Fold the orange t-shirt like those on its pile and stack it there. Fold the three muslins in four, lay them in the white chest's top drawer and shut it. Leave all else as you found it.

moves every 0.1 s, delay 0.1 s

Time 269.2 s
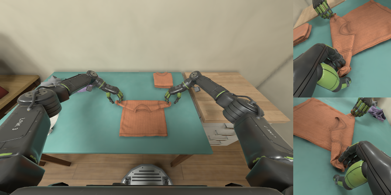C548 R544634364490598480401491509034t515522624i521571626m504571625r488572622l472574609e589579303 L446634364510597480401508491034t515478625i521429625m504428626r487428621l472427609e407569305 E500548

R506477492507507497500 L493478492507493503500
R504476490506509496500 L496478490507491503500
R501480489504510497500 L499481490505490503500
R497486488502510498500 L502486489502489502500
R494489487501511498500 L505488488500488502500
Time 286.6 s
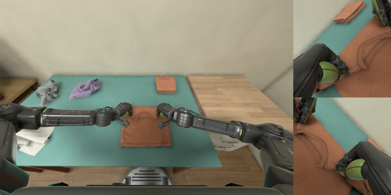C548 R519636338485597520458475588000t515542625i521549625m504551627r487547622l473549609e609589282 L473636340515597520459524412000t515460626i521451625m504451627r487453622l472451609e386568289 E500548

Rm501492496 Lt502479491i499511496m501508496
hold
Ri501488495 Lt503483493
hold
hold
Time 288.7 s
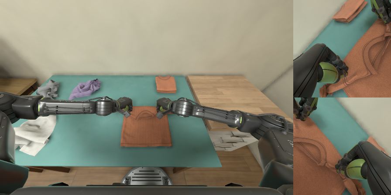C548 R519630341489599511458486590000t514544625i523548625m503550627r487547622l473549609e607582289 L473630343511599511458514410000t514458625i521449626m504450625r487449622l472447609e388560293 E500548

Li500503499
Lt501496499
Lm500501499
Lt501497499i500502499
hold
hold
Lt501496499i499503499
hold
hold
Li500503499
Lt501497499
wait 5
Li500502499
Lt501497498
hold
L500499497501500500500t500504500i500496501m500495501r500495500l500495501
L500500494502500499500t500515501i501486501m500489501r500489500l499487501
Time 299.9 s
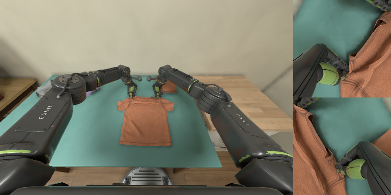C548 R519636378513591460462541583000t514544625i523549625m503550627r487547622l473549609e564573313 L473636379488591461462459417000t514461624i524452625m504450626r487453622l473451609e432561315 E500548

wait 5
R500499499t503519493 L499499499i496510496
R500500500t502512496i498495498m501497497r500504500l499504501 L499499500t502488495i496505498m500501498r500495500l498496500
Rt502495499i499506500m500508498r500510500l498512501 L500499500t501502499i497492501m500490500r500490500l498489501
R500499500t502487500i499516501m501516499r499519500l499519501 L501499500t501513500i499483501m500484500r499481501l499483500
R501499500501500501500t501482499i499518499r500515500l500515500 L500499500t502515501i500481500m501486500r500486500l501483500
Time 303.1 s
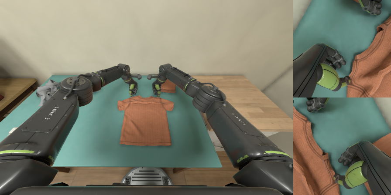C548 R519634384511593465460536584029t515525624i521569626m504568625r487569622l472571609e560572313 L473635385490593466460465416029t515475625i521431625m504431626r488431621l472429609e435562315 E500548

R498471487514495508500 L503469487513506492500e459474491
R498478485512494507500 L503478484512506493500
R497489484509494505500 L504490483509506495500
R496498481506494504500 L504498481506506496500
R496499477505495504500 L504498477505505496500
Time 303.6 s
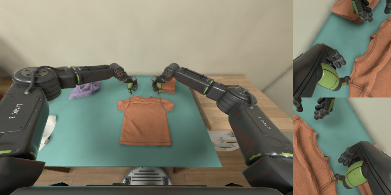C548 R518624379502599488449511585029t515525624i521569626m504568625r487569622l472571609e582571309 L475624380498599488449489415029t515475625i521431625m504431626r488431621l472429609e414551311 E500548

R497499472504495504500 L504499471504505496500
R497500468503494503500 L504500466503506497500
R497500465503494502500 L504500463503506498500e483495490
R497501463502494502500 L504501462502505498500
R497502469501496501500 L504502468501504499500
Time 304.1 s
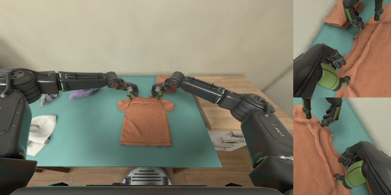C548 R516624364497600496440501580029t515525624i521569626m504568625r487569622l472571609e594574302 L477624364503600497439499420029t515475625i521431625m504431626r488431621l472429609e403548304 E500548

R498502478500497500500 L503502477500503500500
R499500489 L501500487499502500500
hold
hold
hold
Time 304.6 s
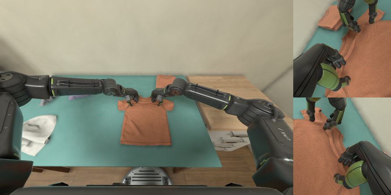C548 R515625354496600497436500577029t515525624i521569626m504568625r487569622l472571609e599576299 L478625354504600497436500424029t515475625i521431625m504431626r488431621l472429609e399548302 E500548

hold
hold
R501500502499504501500t500489500i500511500m500512500r500511500l500511500 L499500502500496499500t500511500i500489500m500489500r500488500l501491500
R503501505499509502500t500488500i500512500l500512500 L498501506499491498500t500512500i500488500m500488500
R505503508499513503500r500511500 L497503509498487498500r500489500l500492500
R506504510498515503500m500504500 L497504510498485498500r500496500l499494500
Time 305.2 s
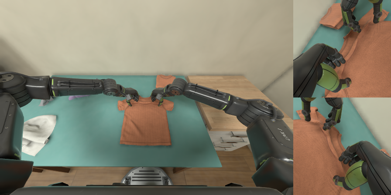C548 R515625356494600496441500581044t515518625i521577626m504577625r487577622l472580610e598576299 L478625356506600496441501419044t515482625i521423625m504423626r487423621l473422609e399549302 E500548

R505504510498515503500 L498504510499484497500
R505504509499514502500 L498504509499485497500e504507503
R504506507500513502500e497503501 L497506507499488498500e505506503
R503506506500511502500 L498506506500489499500e505507503
R502506505500509501500 L499506505500490499500
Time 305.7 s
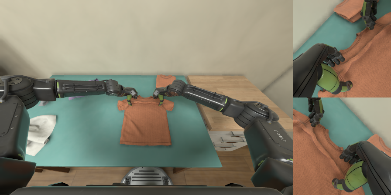C548 R517628361489599495463500593053t515513624i521581626m504581625r487582622l472583609e597579299 L477628361512599495463500407052t515487625i521419625m504419626r487419621l472416609e400553303 E500548

R502507504500508501500 L500506504500492499500
R501507503500507500500 L500507503500494500500
R500509501500505500500 L500509502500495500500
R500510501500504500500 L500510501501496500500
R500510501500504500500 L500509500501496500500
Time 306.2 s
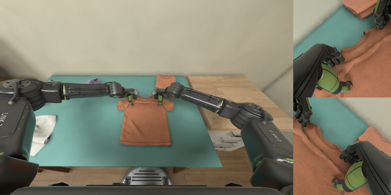C548 R518633364486599497479500598053t515513624i521581626m504581625r487582622l472583609e595582299 L476632364514599497479500402052t515487625i521419625m504419626r487419621l472416609e402557304 E500548

R500508500 L500507500
R500505499 L500505499500499500500
R500502499 L500502499
hold
hold
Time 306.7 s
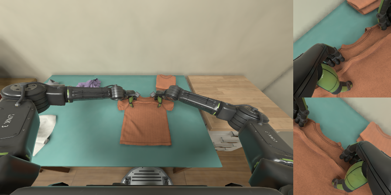C548 R518637364486599497482500598053t515513624i521581626m504581625r487582622l472583609e594584298 L476636364514599498483500401052t515487625i521419625m504419626r487419621l472416609e403561304 E500548

hold
hold
hold
R500499500
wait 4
L500500499
R500500499
R500501499 L500501499
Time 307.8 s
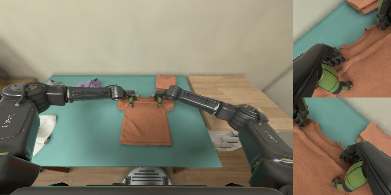C548 R518637364486599497482500598053t515513624i521581626m504581625r487582622l472583609e594584298 L476637364514599498483500402052t515487625i521419625m504419626r487419621l472416609e403561304 E500548

R500501499
R500501499 L501501499
hold
hold
Lm501500500
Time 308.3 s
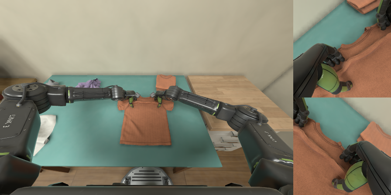C548 R518638365486599498482500598053t515513624i521581626m504580625r487582622l472583609e594585299 L476637365514599498483501402052t515487625i521419625m504419625r487419621l472416609e403561305 E500548

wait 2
R500500500t500489500i500511500m500513501r500511500l500511498 L500500500t500511500i500489500m500487500r500489500l500490498
R499501501t500481500i500519500m500524500r500518500l500516496 L500500501t500519500i500482500m500477499r500484500l500484496
R499500502500501500500i500516500m500527499r501517500 L501500502t500517500m500474499r500485500
R500500503i500509499m500522498 L501500503i500491500m500480498r500490500
R500500503l500502499 L501500503m500488498r500496500
R499500503t500501501m500504500r500497500l500499501 L501499503m500495499
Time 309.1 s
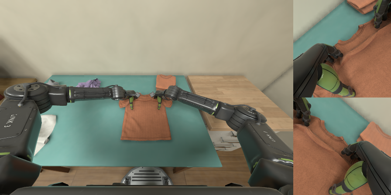C548 R518638366486599498483500599093t515495624i521599626m504606624r488600622l472598606e593585299 L477638366514599498483501402091t515505625i521402625m504395624r487402622l472401605e404561305 E500548

R499499503t501508502i500498501m500494502 L500499503t500497500i500503500m500503501r500504500l500503501
R499499503t501515502i500494502m500490502 L500500503t500489502i500507501m500509502
R499500502t501519502i500491502m500489502 L500500503t501483502i500509501m500510502
R500500502m500492501 L501500502i500508501m500509502r500502500l500501501
R500501503t500508500 L501501502t500492500i500503500m500506501
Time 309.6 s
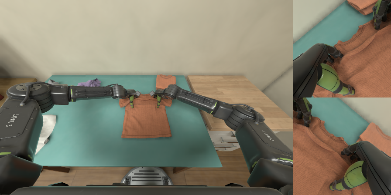C548 R517638368486599498483499599077t515506627i521594627m504603625r488597622l472597606e592585300 L477637368514599498483501402081t515498626i521407626m504396625r488404622l472404606e405561306 E500548

R500501503t500502499r500499500 L500501502t500500499r500502500l500502501
Rt500498499i500501499r500498500l500499500 L500501501t500504499i500498499r500503500
R500501500t500494499i500502499r500497500l500498501 Lt500505499r500504500l500503501
Rt500493499r500497500l500498501 Lt499504499m499501500r500504500l500503501
Ri500502499m499500500r500496500l500497501 L500501499t500503499
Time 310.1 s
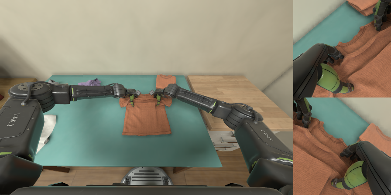C548 R517637369486599498483499599068t516511626i521591627m505597626r488595622l472596606e591585300 L477637369514599499483501402073t516494626i521409626m505402625r488407622l472406607e406561306 E500548

Rt500495499 Lm499501500r500502500
Ri500501499l500498501 Lt500502500i500501500m500501500r500502500l500502501
Rr500499500 Lt500501500m500502500r500502500
Rt500498500m500499500r500498500l500499501
hold
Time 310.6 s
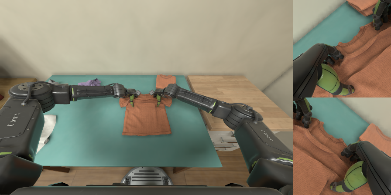C548 R517637369486599498483499599076t515504625i521593626m504597626r488592622l472593608e591585300 L477637369514599499483501402076t515497625i521409626m505403625r488411622l472409609e406561306 E500548

hold
R501498499t500505500i500497500m500498500 L500498498t500495500i500503500m499503500
R501494499t500512500i500494501m500496500 L500494498t500488500i500506500m500504500
R500490499t500517500i500491501m500495500 L500490499499500500500t500483499i500509500m500506500r500501500l500501500
R500486499t500515499i500491500m500494500r500498500l500498501 L500486499t501484499i500509500m500506500r500503500l500503500
R500485499t501513498i500491499m500493500r500495500l500495501 L499485499t501486498i500510499m500509500r500507500l500506500
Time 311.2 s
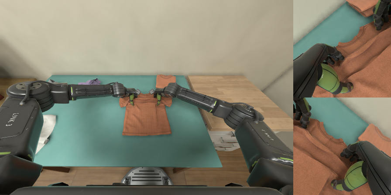C548 R517635369486599498483500599063t515513625i521588626m504593625r488590622l472592608e591584300 L477635369514599498483500402061t515487625i521415626m504408625r488412622l472410609e406560306 E500548

R500486500499499499500t500497499i500503499m500499500l500493501 L499486500t501488498i500511499m500510500r500510500l500509500
R501490500t499500500i500495500m500489500r500489500l500489500 L500491500t500489498i500510499m500510500r500510500l500509500
R501496500500500500500t499498501i500495500m500488500r500488500 Lt499504501i500503500r500505500l500505500
R500499499i500489500r500489500 Lt499505501m499500500r500506500l500505500
Ri500495500 Lt500499500i500503500m500501500
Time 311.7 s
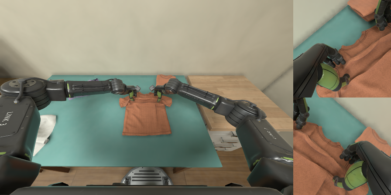C548 R518630369487599497482501598045t515520624i521579626m504581626r488579622l473579610e591581301 L477630369514599497483500402030t516470622i521430625m504421625r488423622l472422609e405557306 E500548

R500499499t500499500i500499500l500497500 Lt500504501i500499501m500505501r500503500
R501499500t500505499i500498500m500498500r500497500l500494500 Lt500501501i500501500m500510500r500503500l500503500
R503499502500502500500t500503500i500496500m500495500 L497499502500498500500t500500501i500501500m500501500
R505499505500504499500 L494499505500496501500t500501500i500501500m500505500
R507499509501505498500i500499500m500499500 L492500508500495502500t500496499i500503500m500501500
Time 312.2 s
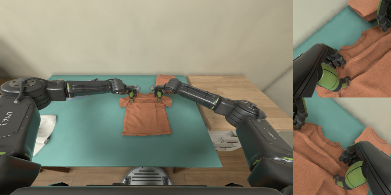C548 R518630370486599497484501599035t515523624i521573626m504575625r488571622l472574609e591581301 L476630370514599498484500401032t515476624i521430625m504427625r488428622l472426609e405557306 E500548

R508498511501506498500t501508498i500495499m500498499 L491499511501494502500t500491498i500505499m500504499
R509498512500507498500t500501500i500499500m500498500 L490499511501493502500t499501500i500499500m500502500
R509498512500507499500t500499500 L490499511500493502500
R509498512501507499500 L490500510500494501500
R509499511501506498500i500501500 L490500510501494502500t500503501
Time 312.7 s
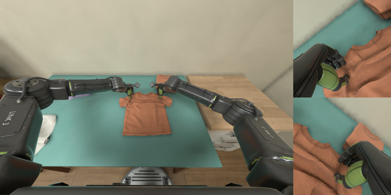C548 R523630376489599499495501600029t515526624i521569625m504570625r488571622l472573609e589581303 L471630376511599499495500400028t515473624i521431625m504430625r488429622l472427609e407558307 E500548

R507499508501505498500 L492499508500495502500
R504499505500504499500 L495499505500496501500
R502498502
hold
hold
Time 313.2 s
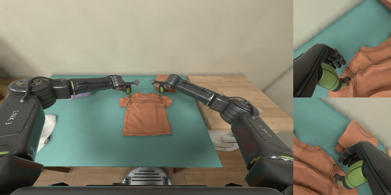C548 R526630381491600500504500600031t515524624i521570625m504570625r488571622l472573609e587580304 L468631380509600500504500400031t515476625i521430625m504430625r488429622l472427609e408558307 E500548

R500500499t500501500i500499500m500499500r499498500l500499500 L500499499t500498500i500501500m500502500r500501500l500501500
R500502500t500503500i500498500r499497500l500497500 L500501500t501496499m500501499r500503500l500503500
R500503501500501499500t501509498i500495499m500498499 L500503501500499500500t501490498i500504499m500503499
R500505501501502499500t500503500i500498500m500499500 L499504502500498501500t500497499i500501500m500501500
R500507502501502499500t500508498i500496499m500497499 L499505502500498501500t500493499i500503500m500502500
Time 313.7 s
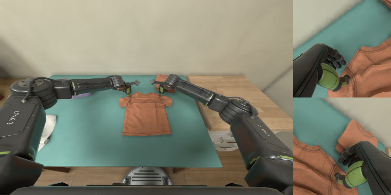C548 R526631381492600500505500600024t515529624i521567625m505569625r487568622l472570609e586581304 L467632380509600500505500400023t516470623i521432625m504432625r488432622l472429609e409559307 E500548

R500508502500502499500t500499500i501500500m499500500 L499506503500498501500t499504501i500500501m500500501
R500507503500502499500t500497500i500501500m499499500 L499506503500498501500t500498500i500501500m500501500
R501507503500502499500 L499506503500497502500t500505501m500499500
R500507502500502499500t500497501 L500506502
R500505501500502499500 L500505502500499501500e506501502
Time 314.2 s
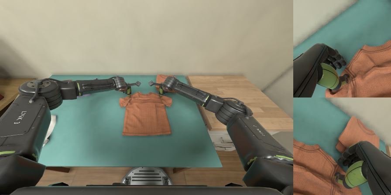C548 R526636383494600501509500600025t515527624i521567625m504567625r487568622l472570609e584583305 L467636383506600500509500400022t515471624i521433625m504433625r488432622l472430609e412561309 E500548

R500503501 L500503501500499501500e507500503
L501500500501499500500m500501500
L500499499
hold
hold
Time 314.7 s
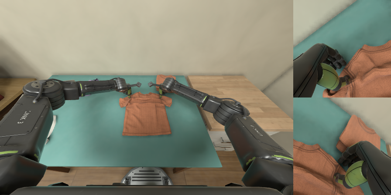C548 R526638384494600501510500600025t515527624i521567625m504567625r487568622l472570609e582583305 L467638383505600501510500401025t515473624i521433625m504433625r488432622l472430609e413562309 E500548

R501499499 L500499499
R501500499 L500500499
R500501499 L500501499
R500502499 L500501499
Rt499499500 L500502499
R500502499
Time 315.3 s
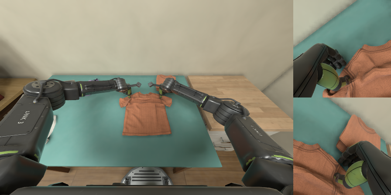C548 R526638384494600501510500600025t515527624i521567625m504567625r487568622l472570609e582584305 L467638384506600501510500401025t515473624i521433625m504433625r488432622l472430609e413562310 E500548

hold
hold
Rt500503500i500496500m500496500r500494500l500495500 Lt500496500i500504500m500505500r500505500l500505500
Rt500504500 L500501498
R500502498m500496500r500494500l500495500 Lt500496500r500505500l500505500
Rt500504500i500496500m500496500r500494500l500495500 Lt500496500i500504500m500505500r500505500l501506500
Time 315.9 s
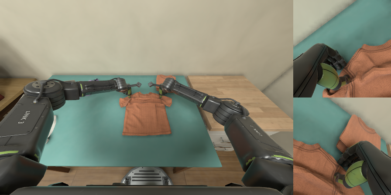C548 R526638385494600501510500600020t515528624i521564625m504564625r487563622l472566609e581584306 L467638384506600501510500401019t515471624i521436625m504437625r488436622l472434609e413562310 E500548

Ri500496500m500496500r500494500l500495500 Lt500496500i500504500m500505500r500505500
Rt500503500i500496500m500495500r500494500l500495500 Lt500496500i500504500r500505500l500505500
R500501499t500504500i500496500m500495500r501494500l500495500 Lt500496500i500504500m500505500r500505500l500505500
Rt500504500i500496500m500495500r501494500l500495500 L500502499t500496500i500504500m500505500r500505500l500505500
Rt500504500i500496500m500495500r500494499l501495500 Lt500495500i500504500m500505500r500505500l500505500
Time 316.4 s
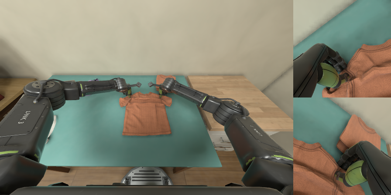C548 R526638384494600500510500600011t515532624i521558625m504557625r487554622l472558609e582584305 L467638384506600501510500401008t515466624i521442625m504444625r488443622l472441609e413562310 E500548

Rt500505500i500495500m500495500r500494499l501495500 Lt500495500i500505500m500505500r500505500l500505500
Rt500505500i500495500m500495500l500495500 Lt500495500i500505500m500505500r500505500l500505500
R500502499t500505500i500495500m500495500l500495500 L499501499t500494500i500505500m500505500r500505500l500506500
Rt500505500i500495500m500495500l500496500 Lt500493499i500506499m500505499r500505500
Ri500494499m501495500 Lt500498499i500506499
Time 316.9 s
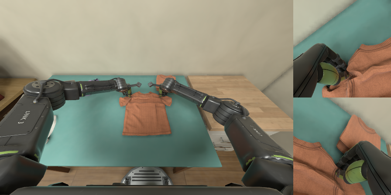C548 R526638385494600501510500600001t515536625i521553626m503551626r488547621l472551609e581584306 L467638384506600501510500401000t515463625i521447626m504449626r488451622l472449610e413562310 E500548

Rt500505499i500497499m501498499 Lt500492498i500504499
R501502498500501499500t501513496i499493498m501495498 Lt501485495i499507497m501505497
Rt501520493i499490496m501493497 Lt502478493i499509496m501506497
Rt502523492i499489496 Lt502477492i499510496
Rm500493496
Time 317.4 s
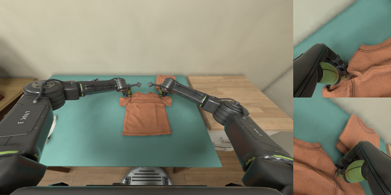C548 R526638384495600501511500599000t516537625i521551626m504550627r488547621l472549609e581584305 L467638384506600501510500401000t515462625i521448626m504450626r488453622l472451609e413562310 E500548

Rt501522492
R500502498m500493496 L500502498i498512495m501508496
Ri498488495m501494497
R500501498
R500502497 L500502497
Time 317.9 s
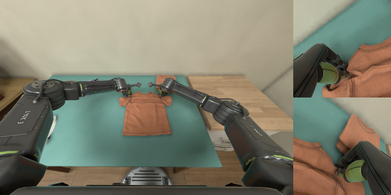C548 R526638384495600501511500599000t516538625i521552626m504548626r488547621l472549609e582584305 L467638383506600501510500401000t516461625i521447626m505450626r488453622l472451609e413562310 E500548

hold
Rm501494497 L500501497
R500502497
hold
L500502498
hold
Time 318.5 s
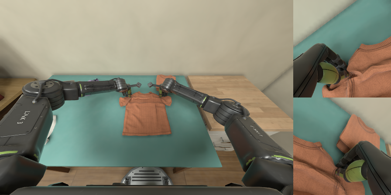C548 R526638384495600501511500599000t516539625i520552626m504548626r488547621l472549609e582584305 L467638383506600501510501401000t516461625i521447626m505450627r488453622l472451609e413562309 E500548

hold
R500499497500499500500 L500499497
R500495496 L500496495499501500500
R501491495500499501500 L500491494
R501487494500498501500 L500487494500501499500
R501486493500498501500 L500486494500502499500
R500487494 L500487494
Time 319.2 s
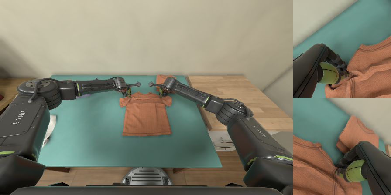C548 R526635381494600501508500600000t516538625i520552626m504548626r488547621l472549609e584583304 L467635381506600500509500400000t516461625i521447626m505450627r488453622l472451609e411560308 E500548

R500490496500499501500 L500490496500501500500
R500492497 L500493497
R500495498500499500500
hold
hold
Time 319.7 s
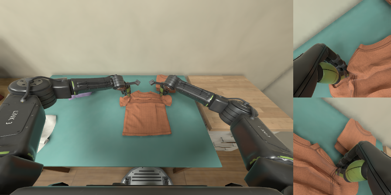C548 R526631380493600500507500600000t516538625i520552626m504548626r488547621l472549609e587582304 L467631379506600500507500400000t516461625i521447626m505450627r488454622l472451609e408558307 E500548

hold
hold
R501491496 L500491496500501499500
R501481492500499500500 L500481493500502499500
R501472489500498501500 L500472489501502499500
R500468486500498501500e505496500 L500467487501502499500e489482494
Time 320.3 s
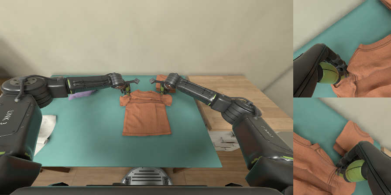C548 R526625378493600500505500600000t516538625i520552626m504548626r488547621l472549609e588580303 L467625377507600500505500400000t516461625i521447626m505450627r488454622l472451609e407556306 E500548

R501465484500498501500e511485500 L500465485500502499500e490479493
R501466484500498501500 L500465485500503500500
R501465484500498500500 L500465484500503500500
R500467483499498500500 L500467483499502499500
R501467482499498501500 L500467483499502499500
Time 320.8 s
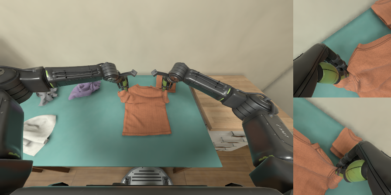C548 R526606369492600501501500600000t516538625i520552626m504548626r488547621l472549609e594573303 L467607369508600500501500400000t516461625i521447626m505450627r488454622l472451609e400546302 E500548

R501468481499498501500 L500467483499502499500
R501467481498498500500 L501467482498502499500e494483492
R500467481497498500500 L501468481497502500500e495482492
R500468480496498501500 L500468480496502500500e495484492
R501469480495498501500 L500468479495502499500
